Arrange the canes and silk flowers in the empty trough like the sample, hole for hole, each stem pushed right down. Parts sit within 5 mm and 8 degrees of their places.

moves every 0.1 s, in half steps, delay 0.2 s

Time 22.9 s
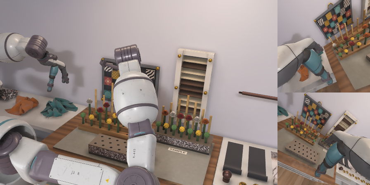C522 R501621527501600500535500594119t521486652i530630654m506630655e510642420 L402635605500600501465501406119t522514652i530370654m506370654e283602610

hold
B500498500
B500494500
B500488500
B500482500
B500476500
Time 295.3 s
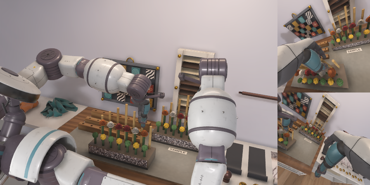C522 R570621501501600500535500594119t521486652i530630654m506630655e548645397 L516659558504600499498499400023t521462653i531418654m507418653e406598572

L471416501500506500500t500512500i500489500m500489500e463454499
L451414504500510500500
L434418506500514502500
L424424509500514502500
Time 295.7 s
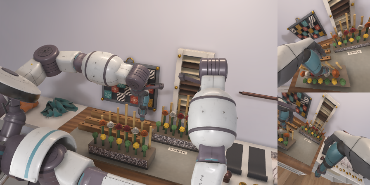C522 R570621501500600500535500594119t521486652i530630654m506630655e548645397 L513647558504600499496499400051t521477653i534406655m509406654e402592572

L419428508500516502500e415464523
L417434506501518504500
L415434505501520504500
L413438507501518504500
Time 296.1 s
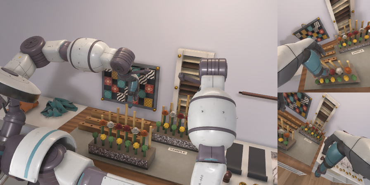C522 R570621501500600500535500594119t521486652i530630654m506630655e548645397 L499631560503600499486500401059t521482653i533402655m509402655e386585576

L412438510500518502500e407482517
L411442508499516502500e406482513
L413446507499514502500
L421454505499512504500
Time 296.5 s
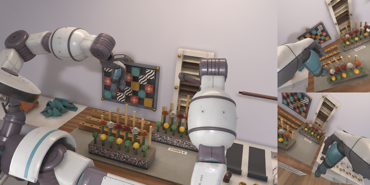C522 R570621501500600500535500594119t521486652i530630654m506630655e548645397 L481618561502600500473501404059t521482653i533402655m509402655e368580580

L434464506500508502500
L453478503500504502500
L472490503
L490498500
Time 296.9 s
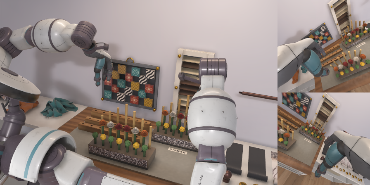C522 R570621501500600500535500594119t521486652i530630654m506630655e548645397 L464608562501600501465501406059t521482653i533402655m509402655e351579583

hold
hold
hold
hold
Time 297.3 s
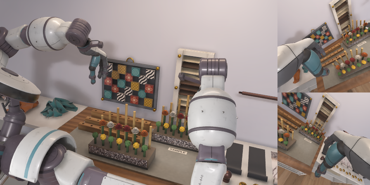C522 R570621501500600500535500594119t521486652i530630654m506630655e548645397 L461607562500600501464501407059t521482653i533402655m509402655e348579583

hold
hold
hold
hold
